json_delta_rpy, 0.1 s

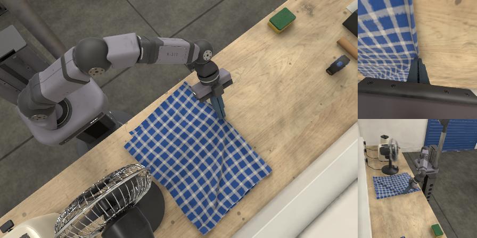R 433 462 23, 57 -5 -82, 11 99 1, 2. Camera 536 183 926, -20 16 -97, 63 78 0

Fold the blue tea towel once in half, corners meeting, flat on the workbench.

{"arm": {"position": {"x": 0.0, "y": 9.3, "z": 0.4}, "rotation": {"roll": -0.1, "pitch": -0.6, "yaw": 0.4}, "grip": 0.00}}
